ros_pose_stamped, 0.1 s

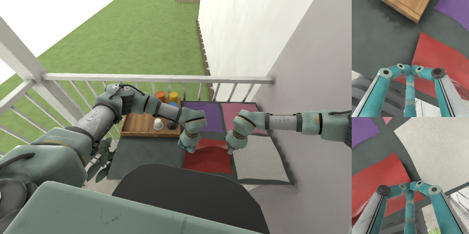R 443 -205 65, 1 -8 -100, -78 -62 4, 0, tips 0 -8 144, 7 2 144, -8 4 145. L 406 17 67, -1 6 -100, 93 -36 -3, 0, tips 0 10 144, 7 -2 144, -5 -3 144. Base. Head 12 52. Camera 97 14 706, 61 12 -79, 20 -98 0
right_pose: {position: {x: 0.4433, y: -0.2054, z: 0.0647}, orientation: {x: 0.901, y: -0.433, z: 0.019, w: 0.033}}
right_gripper: {position: 0.0004}
right_thumb: {thumb_x: 0.0000, thumb_y: -0.0081, thumb_z: 0.1442}
right_index: {index_x: 0.0071, index_y: 0.0017, index_z: 0.1437}
right_middle: {middle_x: -0.0083, middle_y: 0.0038, middle_z: 0.1447}
left_pose: {position: {x: 0.4056, y: 0.0168, z: 0.0671}, orientation: {x: -0.824, y: -0.566, z: -0.011, w: 0.026}}
left_gripper: {position: 0.0002}
left_thumb: {thumb_x: 0.0000, thumb_y: 0.0101, thumb_z: 0.1442}
left_index: {index_x: 0.0075, index_y: -0.0020, index_z: 0.1435}
left_middle: {middle_x: -0.0054, middle_y: -0.0035, middle_z: 0.1439}
base: {forward: 0.0000, left: 0.0000, turn_left: 0.000}
head: {pan: 0.201, tilt: 0.901}

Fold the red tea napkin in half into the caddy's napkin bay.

right_pose: {position: {x: 0.4487, y: -0.2026, z: 0.0876}, orientation: {x: 0.903, y: -0.429, z: 0.013, w: 0.026}}
right_gripper: {position: 0.0000}
right_thumb: {thumb_x: 0.0000, thumb_y: -0.0001, thumb_z: 0.1400}
right_index: {index_x: -0.0049, index_y: -0.0031, index_z: 0.1365}
right_middle: {middle_x: 0.0056, middle_y: -0.0031, middle_z: 0.1366}
left_pose: {position: {x: 0.4107, y: 0.0212, z: 0.0901}, orientation: {x: -0.824, y: -0.566, z: -0.008, w: 0.023}}
left_gripper: {position: 0.0000}
left_thumb: {thumb_x: 0.0000, thumb_y: 0.0026, thumb_z: 0.1400}
left_index: {index_x: -0.0045, index_y: 0.0029, index_z: 0.1364}
left_middle: {middle_x: 0.0052, middle_y: 0.0032, middle_z: 0.1372}
base: {forward: -0.0001, left: 0.0000, turn_left: 0.000}
head: {pan: 0.203, tilt: 0.901}
